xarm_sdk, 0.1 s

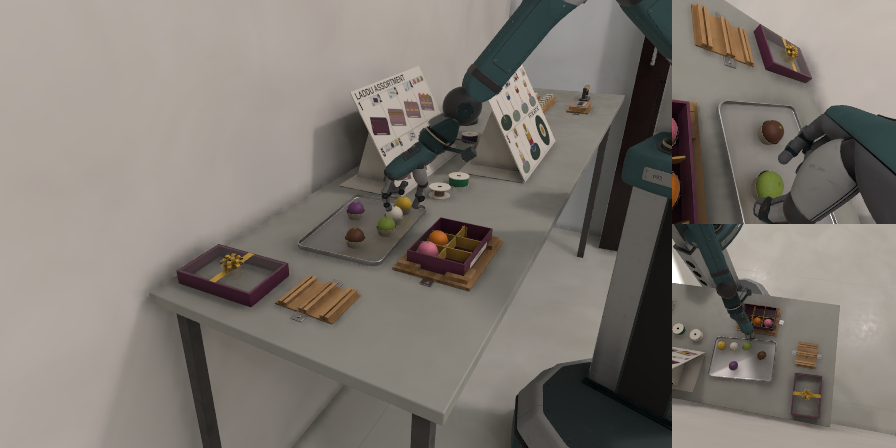R 487 -397 89, -8 -11 -99, 84 -54 -1, 27, tips 15 17 124, 15 76 125, 6 43 73. Base. Camera 1255 293 548, -58 -69 -44, -76 65 -3
arm.set_servo_cartesian([486.5, -396.6, 88.9, -179.5, 8.1, 57.2])
arm.set_gripper_position(240)
arm.move_thumb(15.0, 17.3, 124.5)
arm.move_index(15.4, 75.7, 125.5)
arm.move_middle(6.3, 43.2, 73.3)
base.move(0.0, 0.0, 0.0)

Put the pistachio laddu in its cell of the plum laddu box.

arm.set_servo_cartesian([489.5, -433.7, 75.2, -179.8, 9.3, 56.4])
arm.set_gripper_position(241)
arm.move_thumb(15.1, 17.1, 124.5)
arm.move_index(15.4, 75.5, 125.5)
arm.move_middle(6.3, 43.3, 73.7)
base.move(-0.1, 0.0, 0.0)
